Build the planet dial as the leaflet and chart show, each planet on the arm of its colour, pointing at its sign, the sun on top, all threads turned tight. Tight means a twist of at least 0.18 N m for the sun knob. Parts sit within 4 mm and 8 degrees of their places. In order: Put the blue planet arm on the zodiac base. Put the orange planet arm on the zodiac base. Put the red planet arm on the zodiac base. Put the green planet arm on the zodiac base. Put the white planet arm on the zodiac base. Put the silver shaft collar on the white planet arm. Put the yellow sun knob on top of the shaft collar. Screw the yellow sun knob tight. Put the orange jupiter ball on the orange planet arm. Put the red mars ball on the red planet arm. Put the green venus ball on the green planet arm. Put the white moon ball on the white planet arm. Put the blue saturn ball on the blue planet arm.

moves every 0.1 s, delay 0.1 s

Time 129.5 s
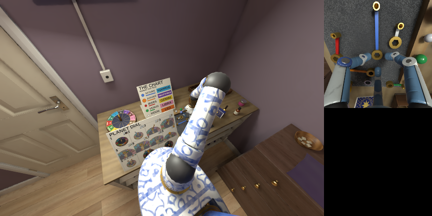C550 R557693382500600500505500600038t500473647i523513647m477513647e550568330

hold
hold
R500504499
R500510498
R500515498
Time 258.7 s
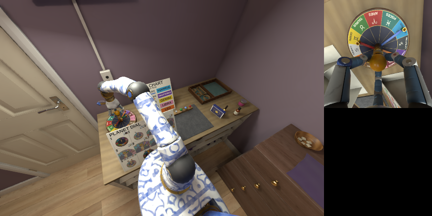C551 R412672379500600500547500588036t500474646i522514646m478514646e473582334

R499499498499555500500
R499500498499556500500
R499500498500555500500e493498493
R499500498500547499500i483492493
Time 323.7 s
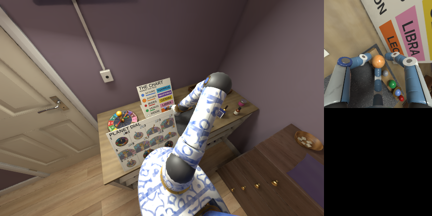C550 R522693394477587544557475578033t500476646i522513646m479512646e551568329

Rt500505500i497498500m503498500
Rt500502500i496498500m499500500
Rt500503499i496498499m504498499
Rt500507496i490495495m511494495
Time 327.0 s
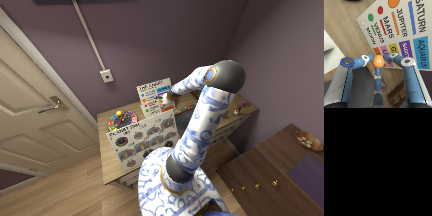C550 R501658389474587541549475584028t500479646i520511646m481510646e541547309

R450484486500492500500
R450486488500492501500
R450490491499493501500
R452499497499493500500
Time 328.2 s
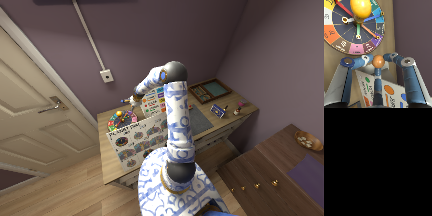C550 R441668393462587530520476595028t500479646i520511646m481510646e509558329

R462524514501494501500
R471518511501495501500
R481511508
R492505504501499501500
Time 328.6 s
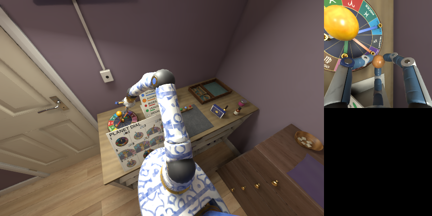C550 R425678398459587527513476596028t500479646i520511646m481510646e499572340

R498501502
hold
hold
hold
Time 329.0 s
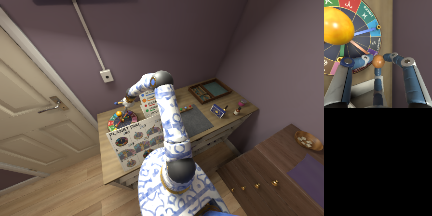C550 R425678399459587528512475596028t500479646i520511646m481510646e499573340

R500501499i486491493m516492493
R500502499
R500503499
R500504499
R500505499
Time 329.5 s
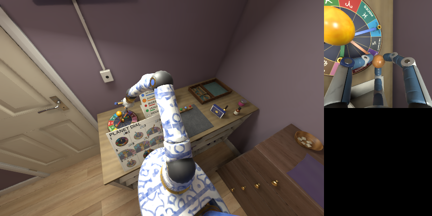C550 R425679398459587528513475596028t500479646i520511646m482511646e498573340

R499506499
R499505499
R500504500
hold
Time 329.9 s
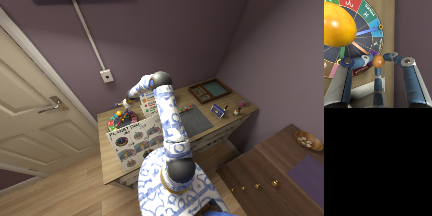C550 R424682398458587528513475596028t500479646i520511646m482511646e497574341

hold
hold
R501501500
R501502500
R500504500
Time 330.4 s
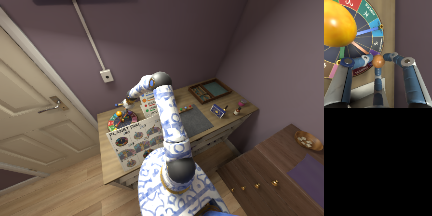C550 R425682398458587528513475596028t500479646i520511646m482511646e497575341

R500505500
R500505500
R500504500t500509497i488494495m511494495
Rt500503499i496498499m504498499
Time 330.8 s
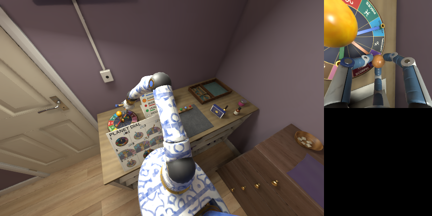C550 R425684398458587528512475596028t500479646i520511646m482511646e497576341

Rt500499500i501500500m499500500
Rt500499500i501500500m499501500
Rt500498500i501501500m498501500
Rt500498500i501501500m498501500
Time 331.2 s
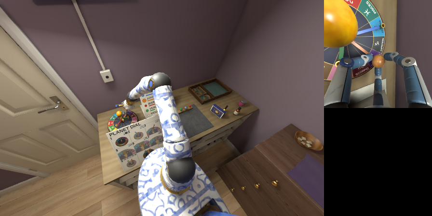C550 R425684398458587528513475596031t500477646i522512646m481511647e497576341

Rt500497500i502501500m497501500
hold
Rt500498500i501501500m497501500
Rm498501500
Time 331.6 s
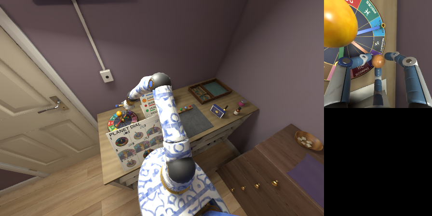C550 R425685398459587528513475596037t500474646i524513646m478513647e496576341

Rt500499500
Rt500499500
Rm500501500
hold
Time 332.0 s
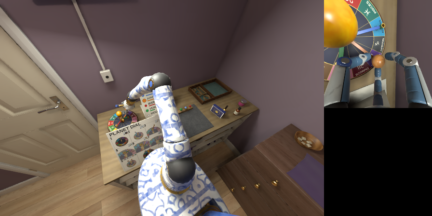C550 R424685398459587528513475596039t500472646i524513646m476514647e496576341

hold
R502497499
R504492498
R508483495
R513474492
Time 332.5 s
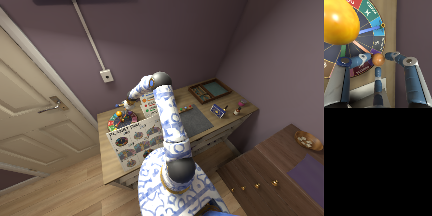C550 R426682397458587528513475596039t500472646i524513646m476514647e497574341

R518464488
R522459487
R529464490500501499500
R536473495499503499500i499500500m501499500
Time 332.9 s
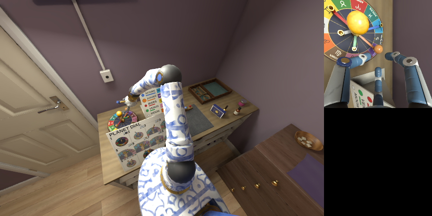C550 R436666392459586529513475596039t500472646i524513646m476514647e508560332

R544485501499505499500t500501500
R551496506499506499500t500501500m500499500
R555501509499506499500t500504499i495497498m505497498
R556503510499507499500t500501500i499499500m501500500
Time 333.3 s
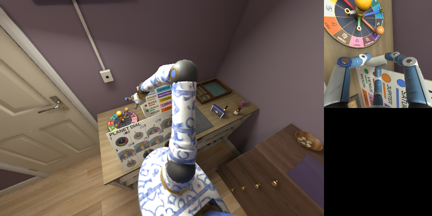C550 R453662393462587531520475595037t500473646i523513646m477513647e517556328

R555503509499507499500t500503499i496497499m505497499e534500495
R555502509499507499500t500499501i502501501m499501501e534501494
R556502510499507500500t500500501i501501501
R555503510500507500500t500499501i501501501m499501501
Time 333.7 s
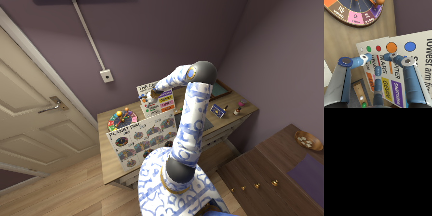C550 R477663397466588534529476593032t500475646i521512646m480512646e531555325

R554504509500507499500t500501500m499500500
R555505509500508499500m501499500
R554508509500508500500m500499500
R554511509500507500500t500501500i499499500m501500500
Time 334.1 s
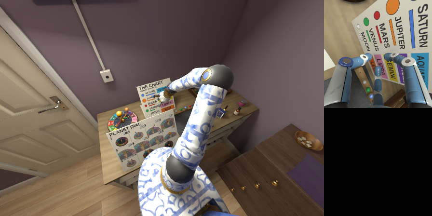C550 R503666401470588537540476588033t500475647i521512647m479512647e546558321

R553514509500507500500
R553517509500508499500
R552518509500508499500t500501500
R551518509501507500500i499500500m501499500
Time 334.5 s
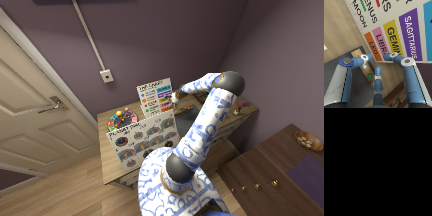C550 R523672404474588540548476584032t500476647i521512647m480512647e555562321

R553518509501507500500
R553518509501508500500t500501500
R552518508501508500500e526523497
R551518508501507500500
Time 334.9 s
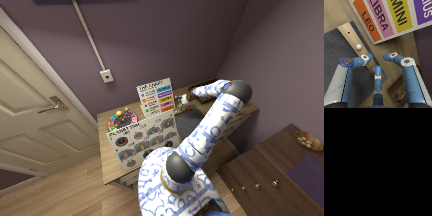C550 R548681408478587543558476578030t500477647i520512647m480511646e568573320

R550517508501507500500
R546515508501507500500
R535511506501505500500
R524507503501504500500
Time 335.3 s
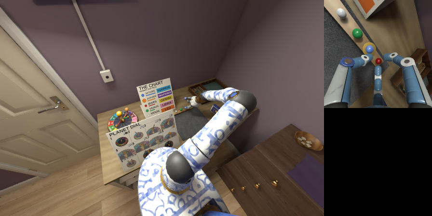C550 R565687411481587546564476573029t500478647i520512647m481511646e575581319

R511504501
hold
hold
hold
hold
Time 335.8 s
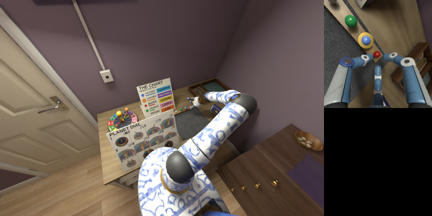C550 R569688411482587547566475571029t500478647i520512647m481511646e577584318

R499505502
R497510504
R496514506
R496515507
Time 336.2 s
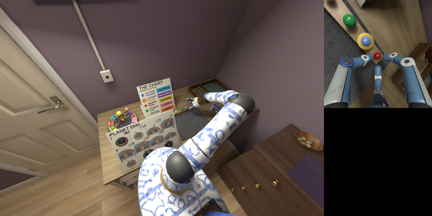C550 R568691412482587547566475571029t500478647i520512647m481511646e577585319

R497512505
R498508504
hold
hold
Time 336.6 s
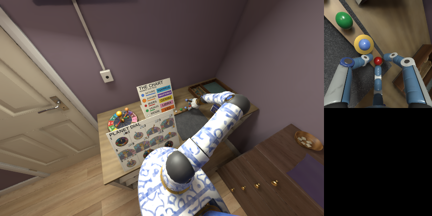C550 R567695415482587547566475571029t500478646i520512647m481511646e577589323

Rt500502500i498498500m502499500
Rt500504500i496497500m504497500
Rt500504500i496497500
Rt500504500i495498500m504497500
Rt500504500i495498500m504498500
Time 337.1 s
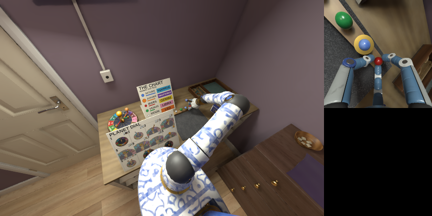C550 R567696414482587547566475571020t500483646i516509647m485509646e577589323

Rt500499500i499500500m504498500
Rt500502499i496497498m503498498
Rt500507497i489494494m509495495
Rt500510496i487493493m511494494
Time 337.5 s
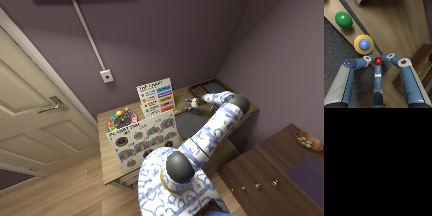C550 R567696414482587547566475571018t500483646i516508647m486508647e577589323

hold
Rt500508496
hold
hold
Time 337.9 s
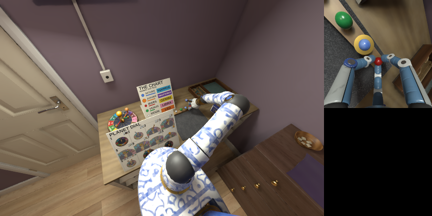C550 R567696414482587547566475571016t500484646i514509646m486508646e577589323

hold
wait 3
R500496500
R500492500
R500487500
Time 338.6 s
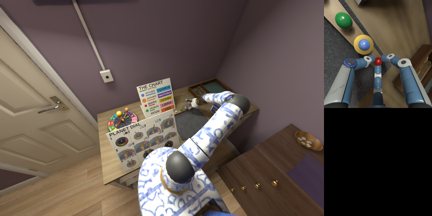C550 R567695415482587547566475571016t500484646i514509646m486508646e576589323

R500485500
R500486500
R499490500
R499494500
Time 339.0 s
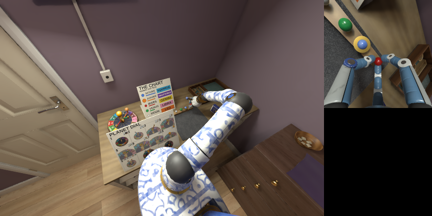C550 R568689415483587547566475571016t500484646i514509646m486508646e576585321

hold
Ri489492494m511494494
hold
hold
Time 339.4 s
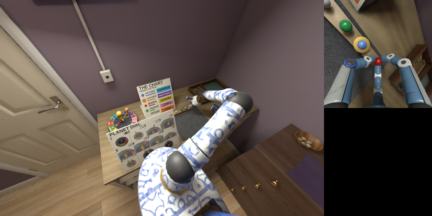C550 R567688414483587547566475571016t500484646i515508646m487508646e575584321

hold
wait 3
R499494499
R495487498500499499500
R485480494500498499500
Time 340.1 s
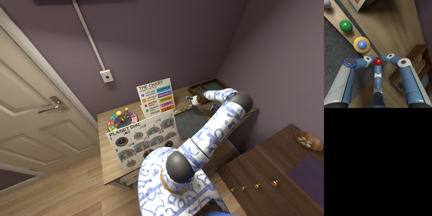C550 R567687414483587547566475571016t500484646i515508646m487508646e575582320

R473477490499496500500
R463479487499495500500
R455483484499494500500t500510496i487492493m512493494e484476495
R452484483499494500500t500508496i489493494m510494495e482477495
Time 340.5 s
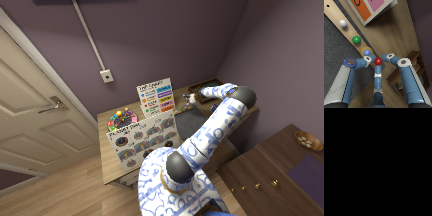C550 R557679411481587545562475574016t500484646i515508646m487508646e570574318

R451484483499493500500t500509496i487492493m511493494e480477496
R451485483499493500500t500511495i485491492m513492493e478478497
R451485483499493500500t500510496i487492493m512493494e477479497
R451484482499494500500t500511495i486492492m513493492e477480496
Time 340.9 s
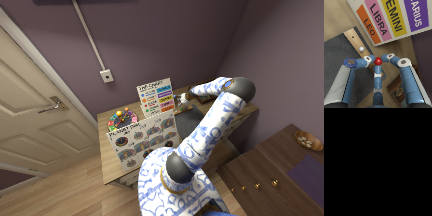C550 R537672404478587543555475579016t500484646i515508646m487507646e562564317

R451484482499494500500t500512494i484491491m515492491
R452485483499493500500
R451485483499493500500t500511495i486491492m513493493
R451485483499493500500t500509496i487492493m511494494
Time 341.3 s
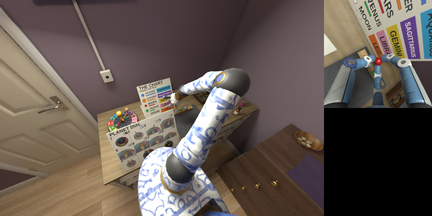C550 R513665396474588540547475585016t500484646i514508646m487507646e548553314

R452485482499493500500i488493494
R452488482499494501500t500508496i489493494m509494495
R451492482499494501500
R451499483500493501500
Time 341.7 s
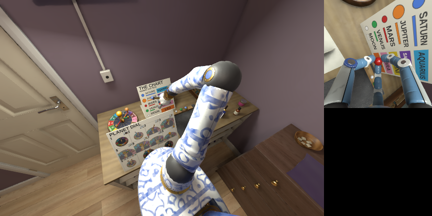C550 R493659388470588537539476589016t500484646i515508646m487507646e537548312

R451506483500493500500
R451511483500494500500t500509496i488493494m511494495
R451512482500494501500
R451512482500493501500t500511495i487492493m512493493
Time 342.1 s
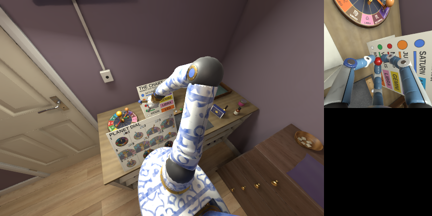C550 R474661382468588534531476592016t500484646i515508646m486507646e527547315

R451513482500493501500t500512494i485491491m514492491
R451513482500494500500i484491491m515492491
R451513482500494500500m514492492
R451512482501494501500t500512494
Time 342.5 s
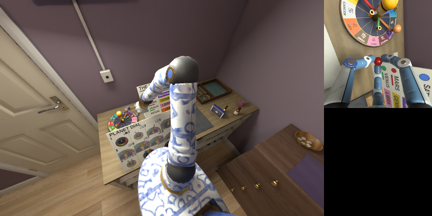C550 R451668374464588530522476595016t500484646i515508646m487507646e508550319

R451512482501494501500
R451512481500494501500
R452512482500494501500
R454512483501494501500
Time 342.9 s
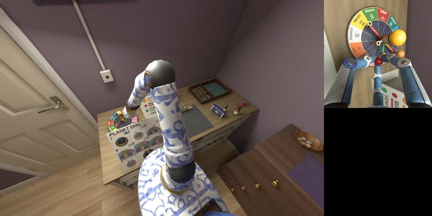C550 R432672368460588528514476596016t500484646i514508646m487507646e495553319

R457511484501494501500
R467508488501496501500
R479505492501497501500
R490502496t500510495i487492493m512494494
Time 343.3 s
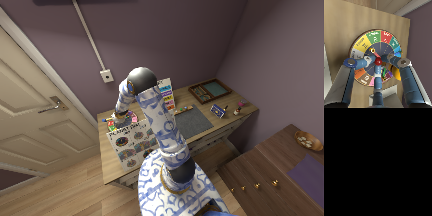C550 R415677361458587525507475597016t500484646i514508646m487507646e482558318

R497500499500500500500t500508496i489493494m509495495
hold
hold
hold
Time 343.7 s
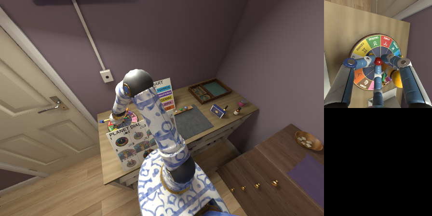C550 R412678360457587525506475597016t500484646i515508646m486507646e480558317

R500500500
R499500500
R498501500
R497502499
R498504499
R499506500
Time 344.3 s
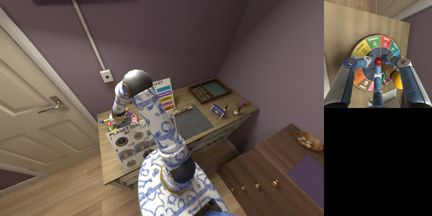C550 R411678360457587525506475597016t500484646i515508646m486507646e479559317

R500506500
R501504500
hold
hold
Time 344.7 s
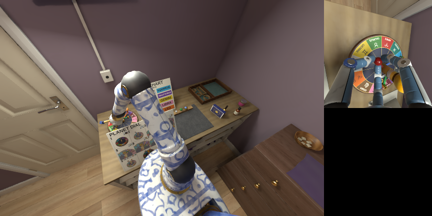C550 R411680360457587525506475597016t500484646i515508646m486507646e478560318

hold
R500501500
R500503500
R500504500
